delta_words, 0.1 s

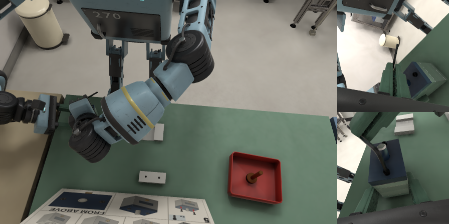R -257 709 336, 82 56 13, 16 0 -99, 48. L -217 629 356, -31 50 81, 28 86 -42, 3. Base. Camera 740, 5 89 46, 100 -5 0

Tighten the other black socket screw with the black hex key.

R left 2 down 4 away 1 ccw 1 tipleft 1 close 10 L right 4 down 2 near 8 tipnear 1 cw 6 close 3
